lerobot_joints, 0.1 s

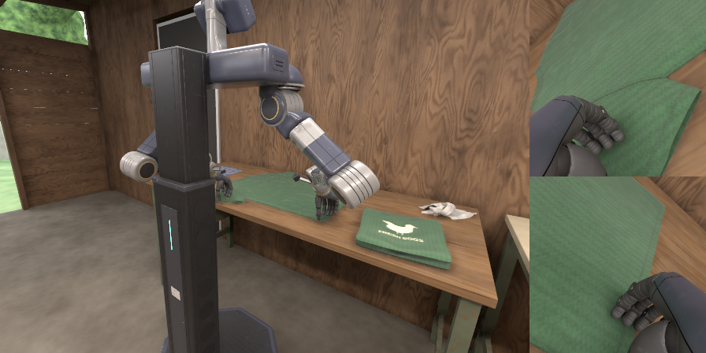R joints 95 52 -130 113 8 -50 52, 382 -240 816, 2 1 -100, 100 1 2, 44, tips 15 17 124, 21 77 125, 4 77 125, -12 78 122, -28 80 109. L joints -3 -43 13 125 15 -45 -10, 274 237 816, 2 0 -100, -100 0 -2, 45, tips 15 -17 125, 21 -77 125, 4 -77 125, -12 -78 122, -28 -80 109. Torso joints 626. Base. Camera -554 -624 1243, 78 57 -26, 60 -80 2
{"right_j1.pos": 95.1, "right_j2.pos": 51.8, "right_j3.pos": -130.0, "right_j4.pos": 113.2, "right_j5.pos": 8.3, "right_j6.pos": -49.7, "right_j7.pos": 52.4, "right_grip.pos": 46, "right_thumb_x.pos": 14.5, "right_thumb_y.pos": 17.5, "right_thumb_z.pos": 124.5, "right_index_x.pos": 20.8, "right_index_y.pos": 76.6, "right_index_z.pos": 125.3, "right_middle_x.pos": 3.7, "right_middle_y.pos": 76.9, "right_middle_z.pos": 125.1, "right_ring_x.pos": -12.3, "right_ring_y.pos": 77.8, "right_ring_z.pos": 121.6, "right_little_x.pos": -27.8, "right_little_y.pos": 79.8, "right_little_z.pos": 109.0, "left_j1.pos": -3.2, "left_j2.pos": -43.5, "left_j3.pos": 12.5, "left_j4.pos": 124.8, "left_j5.pos": 15.0, "left_j6.pos": -44.5, "left_j7.pos": -10.1, "left_grip.pos": 47, "left_thumb_x.pos": 15.0, "left_thumb_y.pos": -16.8, "left_thumb_z.pos": 124.5, "left_index_x.pos": 20.8, "left_index_y.pos": -76.8, "left_index_z.pos": 125.4, "left_middle_x.pos": 4.0, "left_middle_y.pos": -77.0, "left_middle_z.pos": 124.8, "left_ring_x.pos": -12.3, "left_ring_y.pos": -77.7, "left_ring_z.pos": 121.6, "left_little_x.pos": -27.8, "left_little_y.pos": -79.7, "left_little_z.pos": 109.0, "t1.pos": 626.4, "forward.pos": 0.0, "left.pos": 0.0, "turn_left.pos": 0.0}

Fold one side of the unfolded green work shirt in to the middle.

{"right_j1.pos": 95.4, "right_j2.pos": 51.4, "right_j3.pos": -130.6, "right_j4.pos": 112.5, "right_j5.pos": 7.6, "right_j6.pos": -49.2, "right_j7.pos": 52.6, "right_grip.pos": 48, "right_thumb_x.pos": 15.1, "right_thumb_y.pos": 16.0, "right_thumb_z.pos": 125.0, "right_index_x.pos": 21.8, "right_index_y.pos": 77.7, "right_index_z.pos": 125.3, "right_middle_x.pos": 3.2, "right_middle_y.pos": 76.9, "right_middle_z.pos": 125.1, "right_ring_x.pos": -12.3, "right_ring_y.pos": 75.7, "right_ring_z.pos": 121.6, "right_little_x.pos": -27.8, "right_little_y.pos": 77.7, "right_little_z.pos": 109.0, "left_j1.pos": -3.3, "left_j2.pos": -43.8, "left_j3.pos": 12.4, "left_j4.pos": 123.7, "left_j5.pos": 15.2, "left_j6.pos": -42.9, "left_j7.pos": -10.4, "left_grip.pos": 47, "left_thumb_x.pos": 14.4, "left_thumb_y.pos": -16.7, "left_thumb_z.pos": 125.1, "left_index_x.pos": 20.8, "left_index_y.pos": -75.9, "left_index_z.pos": 125.4, "left_middle_x.pos": 4.1, "left_middle_y.pos": -76.0, "left_middle_z.pos": 125.3, "left_ring_x.pos": -12.3, "left_ring_y.pos": -76.2, "left_ring_z.pos": 121.6, "left_little_x.pos": -27.8, "left_little_y.pos": -78.2, "left_little_z.pos": 109.0, "t1.pos": 625.4, "forward.pos": 0.0, "left.pos": 0.1, "turn_left.pos": 0.0}
